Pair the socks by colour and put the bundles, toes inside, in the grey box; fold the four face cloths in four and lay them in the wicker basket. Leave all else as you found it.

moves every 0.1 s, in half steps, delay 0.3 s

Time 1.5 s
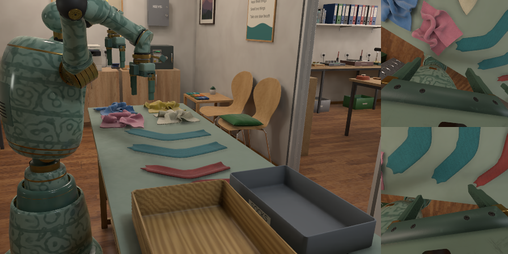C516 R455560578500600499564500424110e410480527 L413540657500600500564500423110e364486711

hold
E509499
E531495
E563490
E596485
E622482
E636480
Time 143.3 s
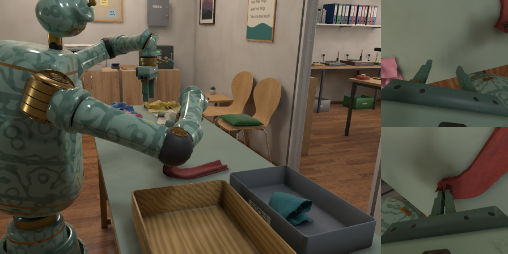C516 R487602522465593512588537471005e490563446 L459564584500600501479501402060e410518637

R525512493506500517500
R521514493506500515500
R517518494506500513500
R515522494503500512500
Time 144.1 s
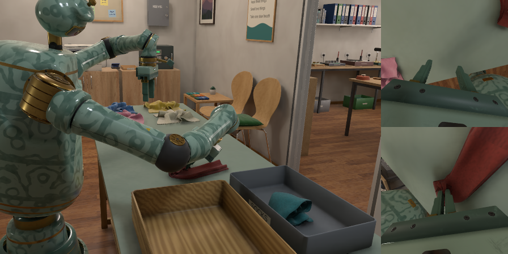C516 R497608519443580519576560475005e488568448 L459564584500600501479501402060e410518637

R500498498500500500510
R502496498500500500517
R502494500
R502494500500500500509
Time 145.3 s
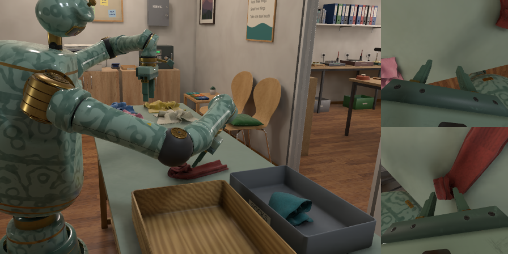C516 R499600518457589514585545472041e491561445 L459564584500600500479501402060e410518637

R481488506490500471500
R475490507488500471500
R469492508488500471500e504484518
R469496508491500473500
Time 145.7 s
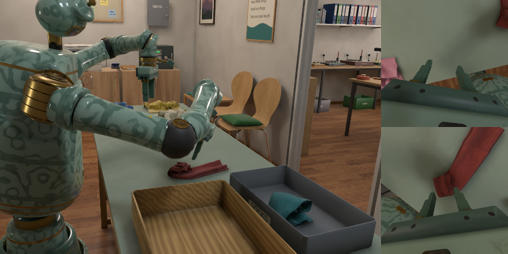C516 R497596519479597508592523469044e492556445 L459564584500600500479501402060e411518637

R479498507496500484500
hold
hold
hold
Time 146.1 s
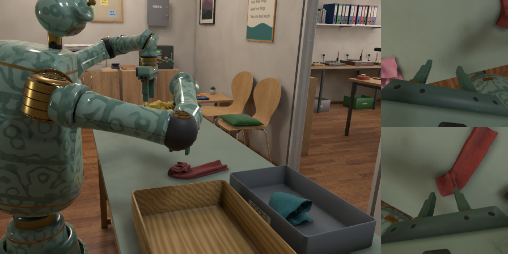C516 R491595521500600501595501469044e493553449 L459564584500600501479501402060e410518637

R490518497498498498500
R481536494498498496497
R481538494497496494500
R485534494497496494500
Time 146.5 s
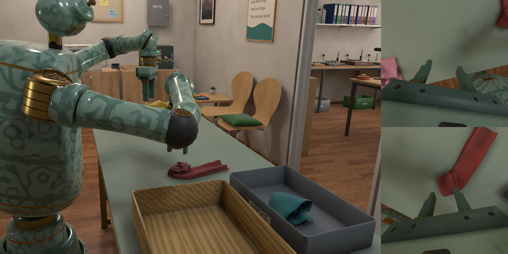C516 R491596521500600501595500468044e493554449 L459564584500600501479501402060e410518637

R490530497500498496500
R496526498500498498500
R502520498
R506518497
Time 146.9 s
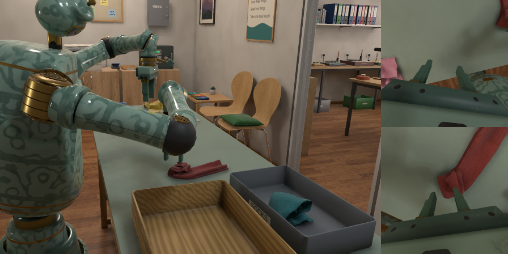C516 R487604520504600499596496471041e491559449 L459564584500600500479501402060e410518637

R506516497
R502514498
R500512500
R500512500e496518500
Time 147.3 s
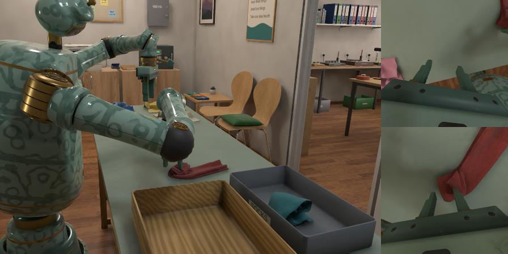C516 R488609519505600498596495472041e490562448 L459564584500600500479501402060e410518637

R500512500
R498510500
hold
R498506500500500500500
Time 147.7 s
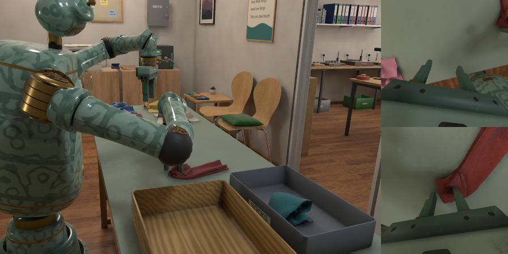C516 R488612519505600498596495472041e490565448 L459564584500600500479500402060e411518637

hold
hold
hold
hold
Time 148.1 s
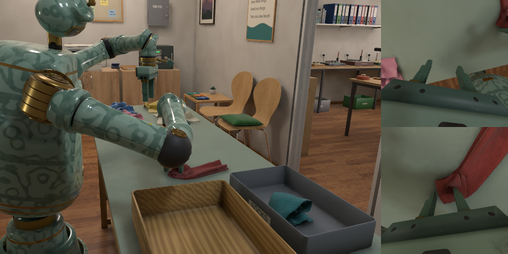C516 R488612519506600498596494472041e490565448 L459564584500600501479501402060e411518637

hold
R502506498500500504491
R504506498500500504483
R502506498502500504500
R500504500502500504490
R502504500501500506490
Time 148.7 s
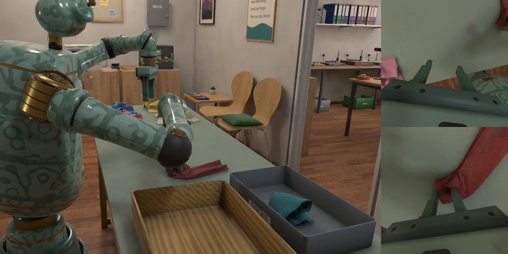C516 R489612519505600498596495471025e490565448 L459564584500600501479501402060e411518637

R500504498501500506492
R502504498500500504493
R502506498500500504495
R504504498
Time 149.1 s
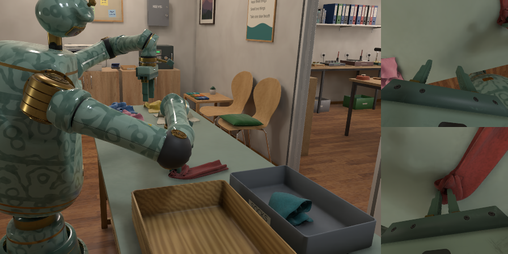C516 R490612519503600499596497471005e489565447 L459564584500600501479501402060e411518637

R504504498500500504500
hold
hold
R502506498500500500500
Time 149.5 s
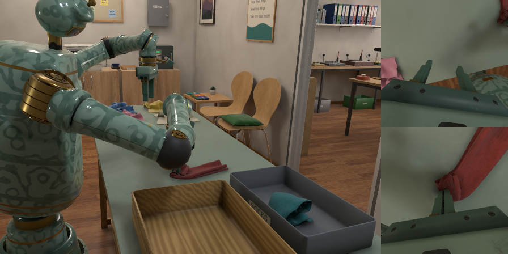C516 R490612519500600500596500472003e489565447 L459564584500600501479501402060e410518637

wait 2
R504490498500496504500
R507476495503490508500
R509470495503488510500
R509470495501488512500
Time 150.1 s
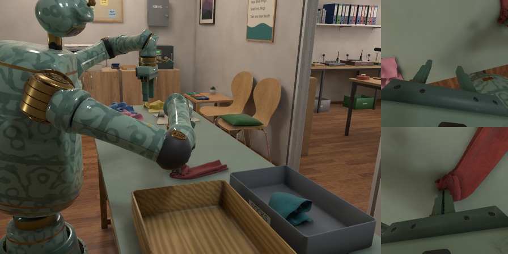C516 R490611519499600500596501473003e490565446 L459564584500600500479501402060e410518637

R514472496501486512500
R518476498501482512500
R522478497501478512500
R524480497501476512500
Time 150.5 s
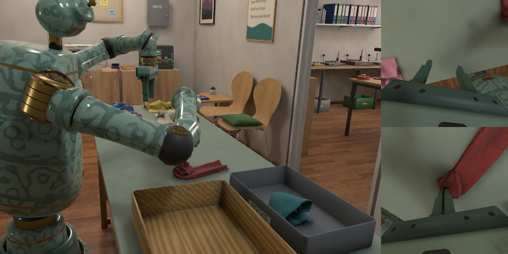C516 R493605518490599502598510482003e491561445 L459564584500600501479501402060e411518637

R526482499501474512500
R529488503501474512500
R529494505499474512500
R527498509499472512500
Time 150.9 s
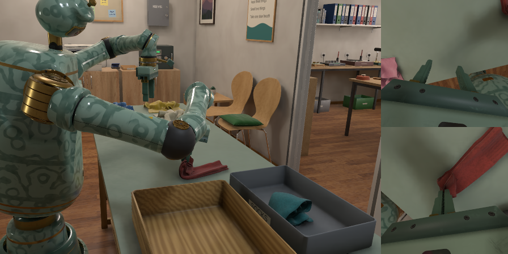C516 R499600517480598500598520501003e492558448 L459564584500600501479501402060e411518637

R526500511497472510500
R524504513497472510500
R526508517497472510500
R524510517497474510500
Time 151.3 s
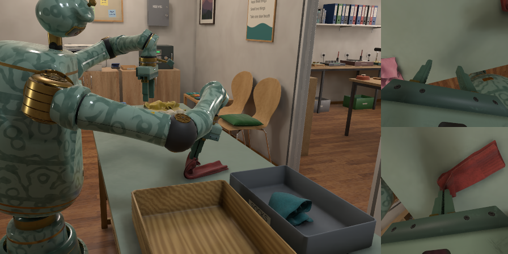C516 R505600519471595493593530520003e492556456 L459564584500600501479501402060e411518637

R514506512
R504502503500496500500
hold
hold
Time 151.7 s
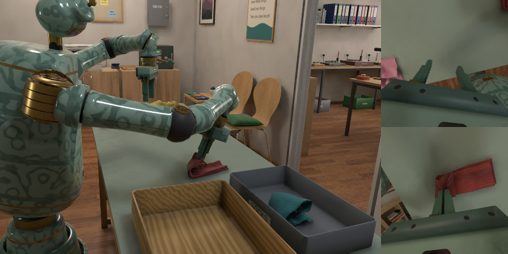C516 R510601522465593486586538535003e491555467 L459564584500600501479501402060e411518637

hold
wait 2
R506506503500494502500
R513516508498490502500
R514520512498490502500
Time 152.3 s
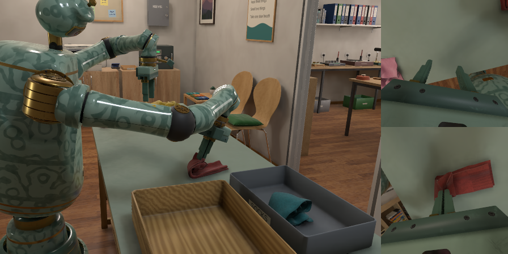C516 R510602522465593486586537535003e491555467 L459564584500600500479501402060e411518637

R513520510498490502500
R515520508498488502500
R515518506498488502500
R507510505
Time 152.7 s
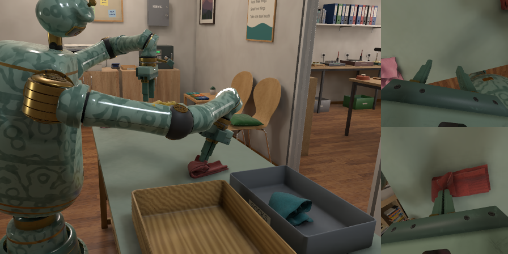C516 R513605524464592483582540540003e489555476 L459564584500600501479501402060e411518637

R500504502500498500500
hold
hold
hold
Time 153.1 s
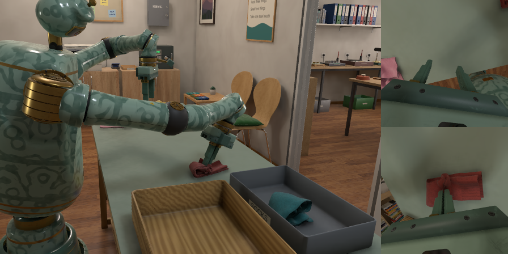C516 R515608525463591479579542545003e487555482 L459564584500600501479501402060e411518637

hold
R500498500500500500510
R502496500500500500518
hold
R500496500500500500509
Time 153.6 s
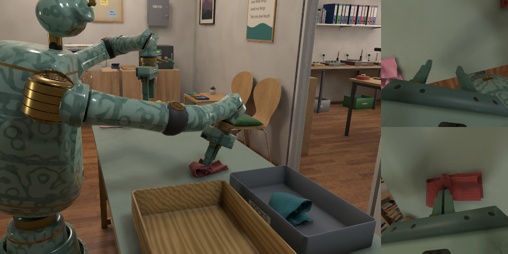C516 R515608525463591479579542545006e487555482 L459564584500600501479501402060e411518637

R500492500502500498500
R500486500503500494506
R498472498506502487500
R496460497510502483505
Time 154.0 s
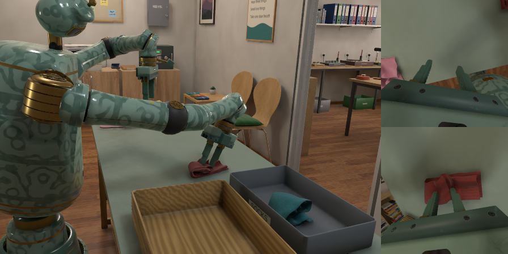C516 R515607525464591480579542545030e487555482 L459564584500600500479500402060e410518637

R491460493512502480500
R487464492511504478503
R482474488511506476500
R476480485511506476500
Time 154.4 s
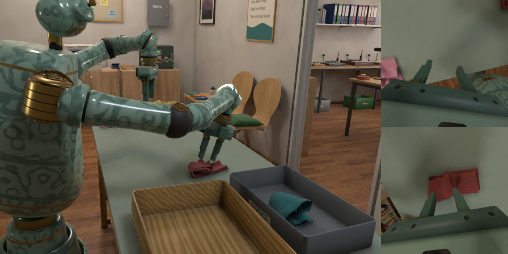C516 R514600525475596487584528546041e491555470 L459564584500600500479500402060e410518637

R468486482513506476500
R463490480513506476500
R474496487508504487500
R491498495502502498503
